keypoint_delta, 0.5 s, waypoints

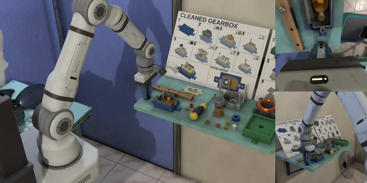R -20 1086 1512, -1 100 0, -54 -1 -84, 26. Camera 1108, -3 58 82, 100 5 0

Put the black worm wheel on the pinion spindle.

R501500499485500479513501522
